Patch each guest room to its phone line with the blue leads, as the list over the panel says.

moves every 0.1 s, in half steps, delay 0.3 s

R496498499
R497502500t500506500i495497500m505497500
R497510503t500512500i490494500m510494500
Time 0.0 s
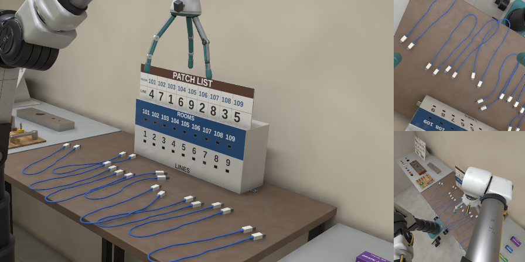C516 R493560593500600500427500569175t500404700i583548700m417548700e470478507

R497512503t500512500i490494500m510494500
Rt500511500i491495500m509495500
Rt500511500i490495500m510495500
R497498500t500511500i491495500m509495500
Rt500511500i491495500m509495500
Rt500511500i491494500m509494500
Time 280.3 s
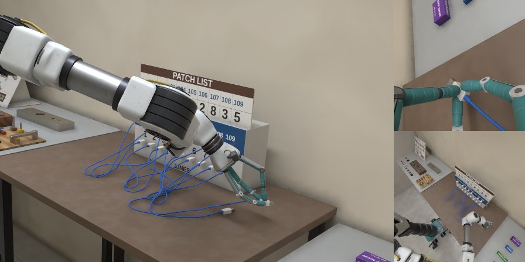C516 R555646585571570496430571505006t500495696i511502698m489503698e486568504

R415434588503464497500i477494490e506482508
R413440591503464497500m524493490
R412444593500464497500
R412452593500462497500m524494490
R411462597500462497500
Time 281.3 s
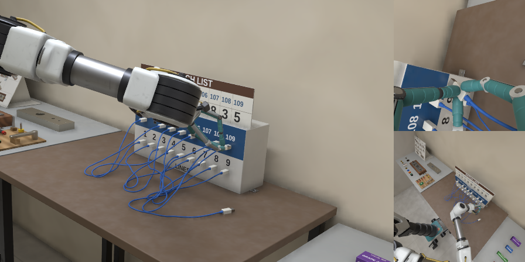C516 R524621622566567533439574471006t500495695i511503698m489504698e488562508

R441514599501464498500m525494490
R468530584501466498500t500505499
R491538562501472498500
R505536538501480498500i475495490
R506524521501486498500
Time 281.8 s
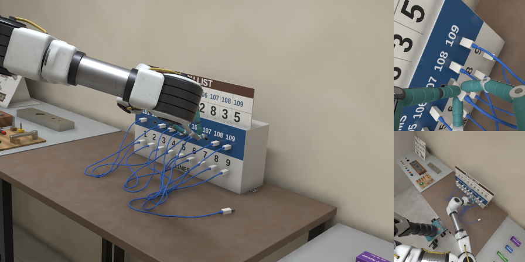C516 R508620644557566549450575458006t500495695i511503698m489504698e490564520

R504512508
Rt500504498m524494490
hold
Rm525494490
Rt500504499
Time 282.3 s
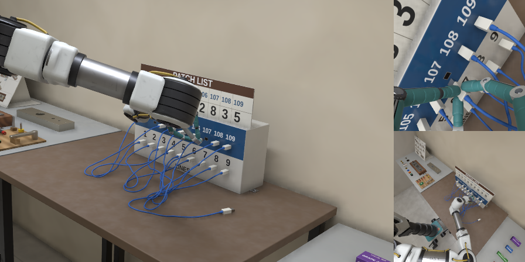C516 R508626651551565556456576452006t500495696i511503698m489504698e489567523

Ri475495490
R502496507497502500500
R506496512496506502500
R507496516496506502500t500503499
R509498515
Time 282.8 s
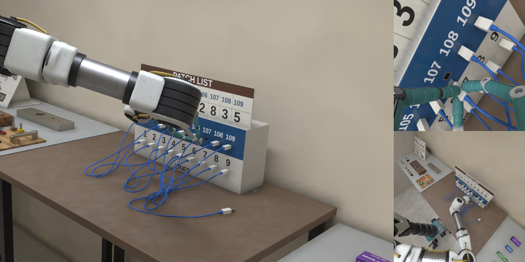C516 R508627651551565556456576452006t500495696i511503698m489504698e489567522

R510496513i475496490
R513496513m525495490
R511496514
R511496514
R508494512
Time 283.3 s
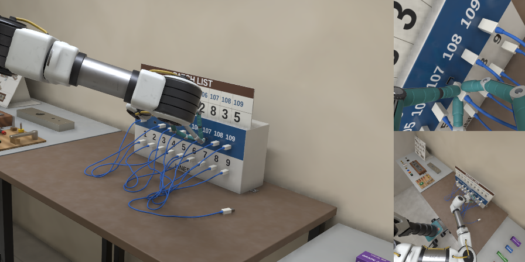C516 R511627654552567554454575452006t500495696i511503698m489504698e489566526

hold
R503496505t500501500
hold
hold
R507498508t500509497i463488482m536486482
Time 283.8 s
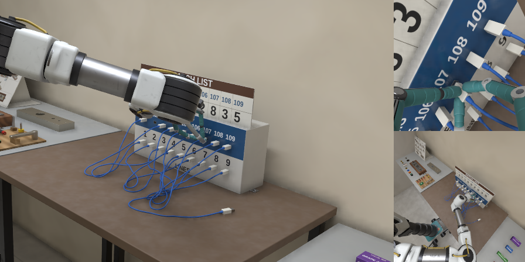C516 R512626655552567553454574452006t500497695i511505698m489506698e489566528

R510496510t500511495i461486479m539484479
R511496514500502497500i460486479m540484479
R513496516t500509496
R515496517t500508497i462487481m538485481
R516496515501500498500t500507497
Rt500506498m538485480
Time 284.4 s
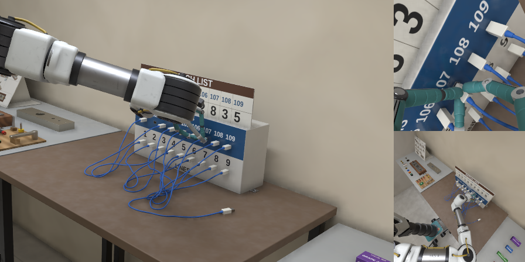C516 R513626656552567553454574452004t500499694i510506698m489506698e489566529

R510496510
R500500503t500504499
R492502494500500500500t500511494i466479482m534479482
R492502494t500512494
R493502497i466482482m534481483
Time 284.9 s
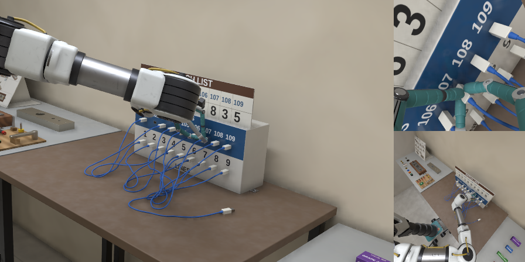C516 R514626657552567553454574452006t500501693i510507698m489508698e489566530

R494500498t500515493i466485483m534484483
hold
hold
R489488491t500508497i482492493m518492493
R484476479t500499500i499500500m500500501
R481460456500502500500i501501500m499501500
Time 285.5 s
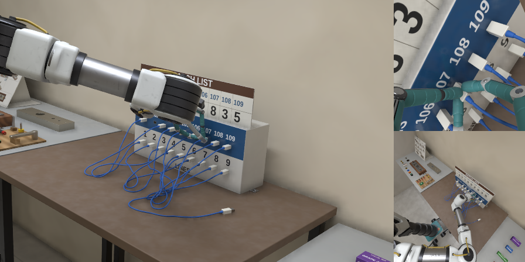C516 R513626656552567553454574452004t500499694i511504698m489504698e489566529

R484450431500506500500t500497501i501502500
R500460405499510502500t500497501i503502500m499502499
R520480390499512502500t500488503i506505501m494504501
R535498381499512502500t500486504i506505501m494505501
R541508376499512502500t500487504i505504501
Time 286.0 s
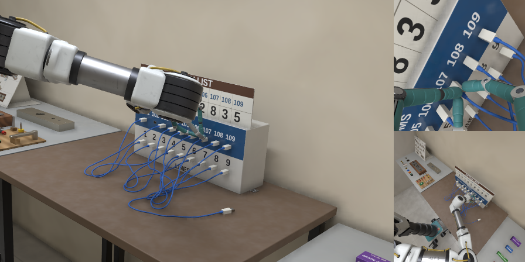C516 R511621649553567552453574452006t500497694i512504698m488505698e490564524

R543518378499512502500t500492502i502502500
R543526380499514502500t500496501i501502500
R541536383499514502500m499501500
R538544387499514502500t500499501
R534564398497512503500e473486429
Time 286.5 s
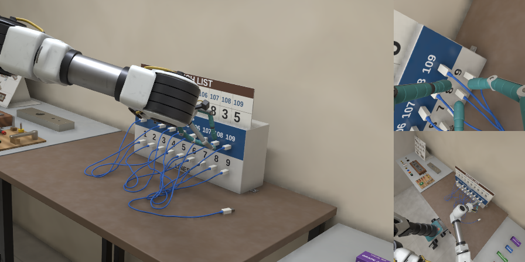C516 R519622624556568547448573456028t500480699i518510699m482510699e487560503

R528584415497512503500
R523604436499512502500
R516614451499514502500
R511608465499512502500
R506594474499512502500
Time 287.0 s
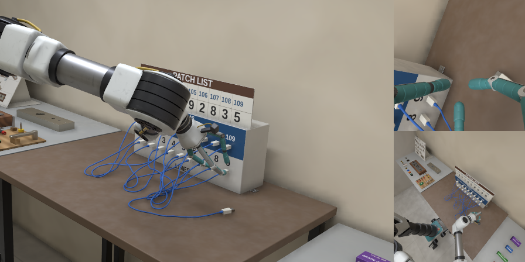C516 R527634603559569541443572460031t500478700i519511699m481511699e482558487

R503570484499510502500
R500550490
R499526494
R497510497500502500500
hold
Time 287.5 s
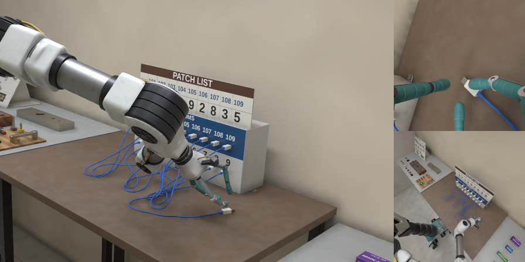C516 R529655596561571536439571465031t500478700i519511699m481511699e481564488

hold
hold
R505504504498502499500
R508510506
R509518508
R506518505
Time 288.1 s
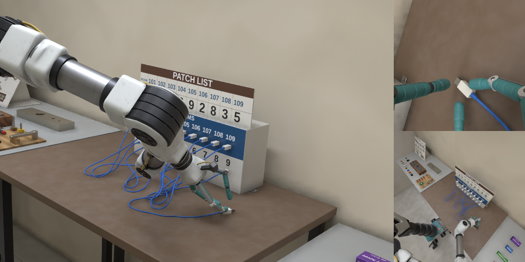C516 R529657595561571535438571466031t500478700i519511699m481511699e481566489

R500516503
R499512502
R497506500
hold
Rm500500501
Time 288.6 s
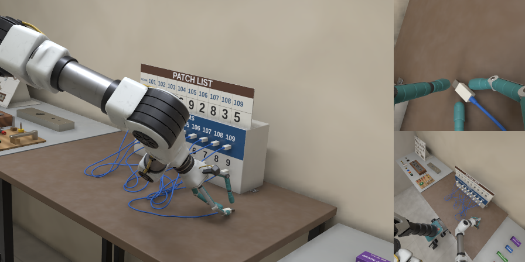C516 R531661596562571534438571466031t500478700i519511699m481511699e482568491

hold
Rm500501501
Ri501501501
hold
R497498500500502500500t500503500i499500501m503500500
R497500500t500509500i494497500m508497500
R497502500t500507500i494497500m506497500
Rt500505498i492496498m507496498
Rt500511496i484491494m515491494
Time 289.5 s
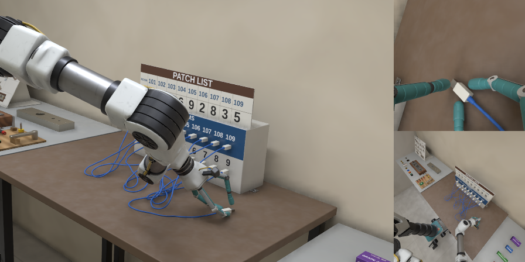C516 R531662596562571534438571466029t500479700i518510700m482510700e482569492

R497498500t500517493i477487490m523488490
Rt500515495i477489490m523489490
Rt500509496i477490490m523491490
Rt500508497i476491490m524491490
R497490500
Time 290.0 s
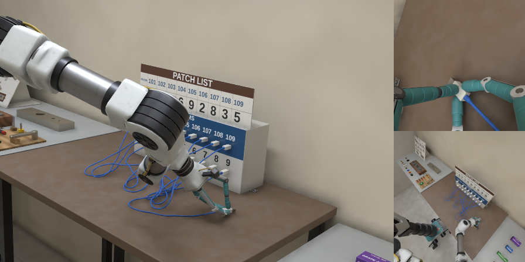C516 R531662596562571533438571466007t500494696i511503698m489503698e482569492

R497476500t500507498
R497454500
R497428500500498500500
R496402502500496500500
R495378503501494498500i475492490m525492490e496444463
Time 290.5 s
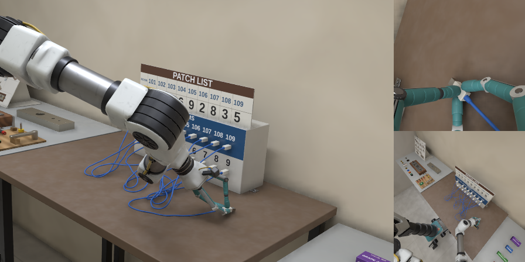C516 R531661596562571533438571466006t500495696i511503698m489503698e482569492

R485368516501492498500
R467372535501490498500
R445396561501490498500
R428426583501490498500i475492489m525493489
R414452600501492498500i475493489
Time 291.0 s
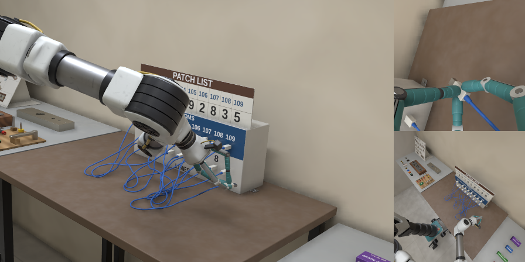C516 R530640598561570536439571465006t500496696i511504698m489503698e481560486

R409470609501490498500t500506498i474493489m526493489
R406478612503492497500e526530601
R406482612503490497500e522526606
R404482612503490497500
R404482612501490498500i474493489m526493489
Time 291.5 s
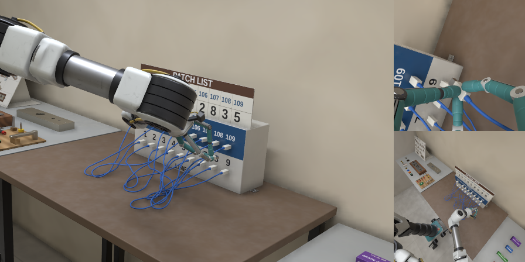C516 R515627616559569541443572461006t500496696i511504698m489504698e485561496

R404482612501490498500i474494489m526494489
R406482612501490498500
R406482612503490497500
R406482612503490497500i475494490
R404482612503490497500t500505499e482512624
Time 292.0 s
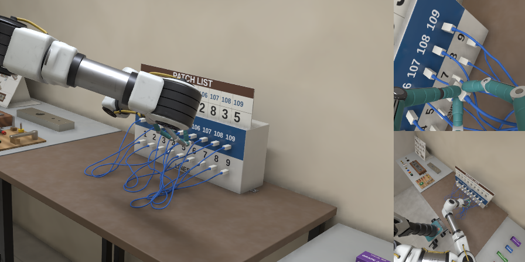C516 R496624639557568546446573458006t500496696i511504698m489504698e489567520

R405482611501490498500i474494490
R405484611501490498500t500504499
R405482611501490498500i474494489m526494489
R409486612501490498500
R415496614501490498500
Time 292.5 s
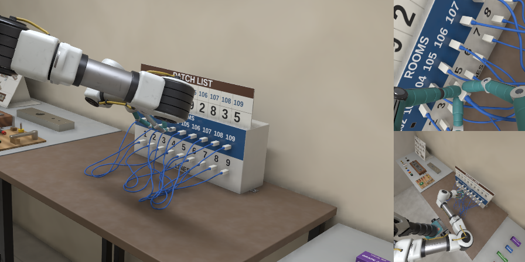C516 R478621662555567550451575455006t500496696i511505699m489504698e486571547

R436512608501490498500m526495489
R464528592504492498500
R489536568504492498500
R504536542t500503499i473495489
R508526522
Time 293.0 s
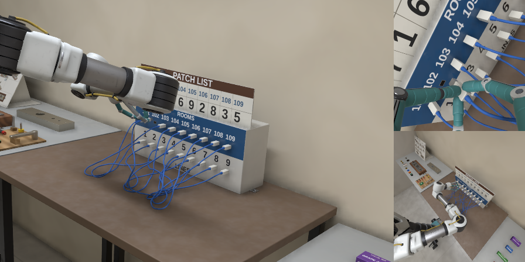C516 R461620686552566554454575453006t500496696i511505699m489505698e477572571

hold
hold
hold
R497498500t500502499
Rm527495489
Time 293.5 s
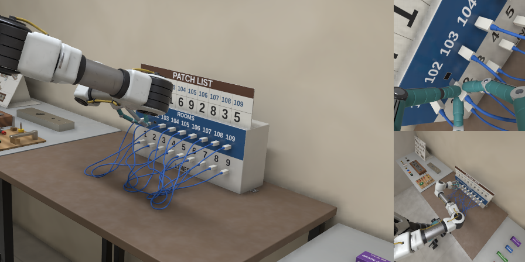C516 R462626693551565556456576453006t500496696i511505699m489505699e473575576

hold
hold
Rt500502500
R496498499
hold
hold
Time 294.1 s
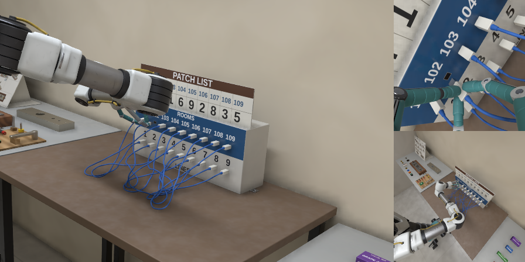C516 R462626693551565557456576453006t500496696i511505699m489505699e473575575

R501500506498500496500i472495489
R504500511t500501500
R507498513497500495500
R507498513
R510496513500500497500
R511496514
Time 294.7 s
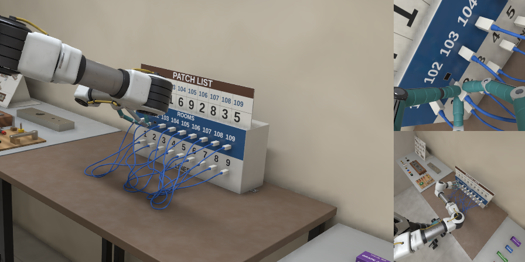C516 R462627694552564556457577452006t500496697i511505699m489505699e473575576

R513496516
R511496514
R510496510m528495489
R508498509m528495489
hold
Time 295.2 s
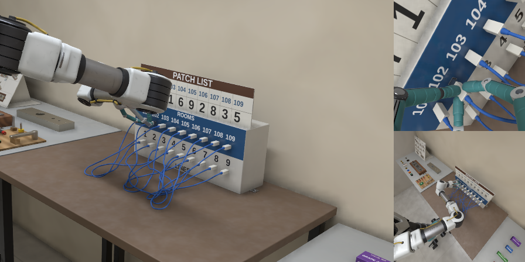C516 R465627697553564556458577452006t500496697i511505699m489505699e472574578

hold
hold
R505498507t500507497i461486480m539487480
R508498509501502498500t500509496i459485478m541486478
R511498512i458485478m542486478
R514498514t500508497i460487480m540488480
